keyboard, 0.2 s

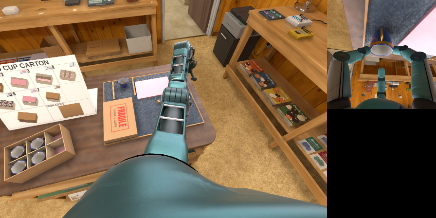R 85 586 657, -27 85 45, -96 -26 -9, 60, tips 0 -36 153, 31 18 154, -38 22 152. Base. Camera 658, 0 83 55, 100 0 0

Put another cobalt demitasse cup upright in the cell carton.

> x15 thumb 0 3 -1
